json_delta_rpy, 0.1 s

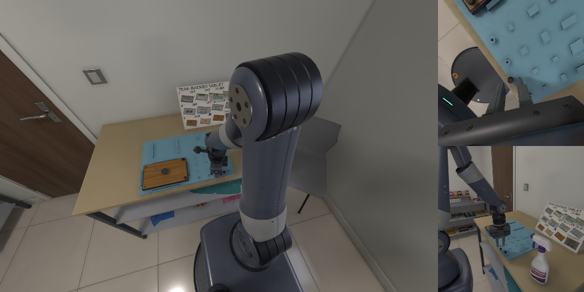R 359 56 52, 0 0 -100, 96 -28 0, 23. Base. Camera 15 135 676, 61 -16 -77, -25 -97 0

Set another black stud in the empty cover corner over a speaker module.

{"arm": {"position": {"x": -0.5, "y": -0.2, "z": -4.6}}}
